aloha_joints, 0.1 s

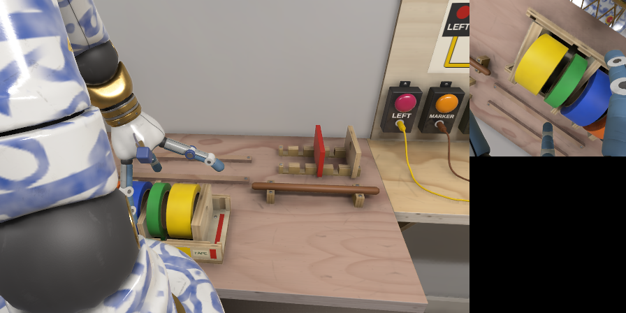R joints -28 16 -9 135 -23 37 -52, 356 32 120, 0 -30 -95, -1 95 -30, 142, tips 0 -112 126, 75 43 145, -74 43 145. Torso joints 553. Base. Camera -113 -163 527, 81 11 -58, 11 -99 -4
[-0.495, 0.287, -0.163, 2.362, -0.406, 0.641, -0.901, 1.00, 0.000, -0.112, 0.126, 0.075, 0.043, 0.145, -0.074, 0.043, 0.145, 0.553, 0.000, 0.000, 0.000]

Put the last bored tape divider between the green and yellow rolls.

[-0.416, 0.222, -0.180, 2.312, -0.388, 0.728, -1.034, 1.00, 0.000, -0.111, 0.127, 0.075, 0.043, 0.145, -0.075, 0.042, 0.145, 0.553, 0.000, 0.000, 0.000]
